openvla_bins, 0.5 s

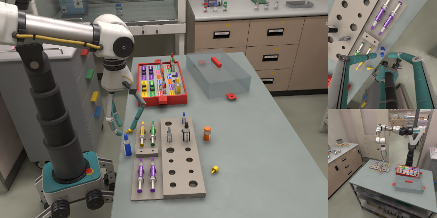R -119 55 843, 3 82 57, -99 9 -8, 35, tips 0 -24 200, 20 12 200, -21 12 199. Base. Camera 629, -4 -82 -57

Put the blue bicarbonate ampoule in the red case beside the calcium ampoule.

128 129 128 128 128 128 51 128 128 128 128 128 128 128 128 128 128 128 128
